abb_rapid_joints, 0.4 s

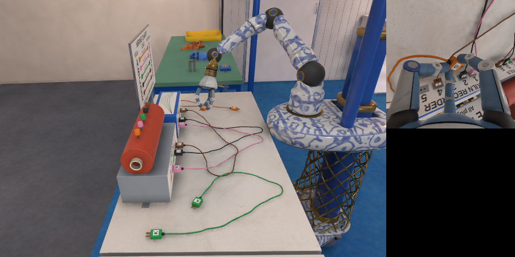R joints 71 52 64 108 -28 42 -64, 520 -87 925, 22 40 -89, 39 80 46, 17, tips 0 -11 133, 24 9 147, -13 3 143. Torso joints 541. Base. Camera 541 1116 1500, 3 -86 -50, -100 -1 -4
MoveAbsJ [70.9,51.7,64.2,107.9,-27.6,41.7,-63.9], vmax, fine, tool0;
g_MoveTo 16.9;
Set_thumb [0.0,-11.0,133.0];
Set_index [23.7,9.2,146.8];
Set_middle [-12.7,3.1,143.5];
Set_torso [540.8];
Set_base [0.0,0.0,0.0];

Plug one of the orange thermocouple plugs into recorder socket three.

MoveAbsJ [66.1,44.4,57.7,113.5,-25.2,27.9,-47.2], vmax, fine, tool0;
g_MoveTo 2.5;
Set_thumb [0.0,-10.5,132.5];
Set_index [6.9,4.5,140.8];
Set_middle [4.6,-0.1,133.8];
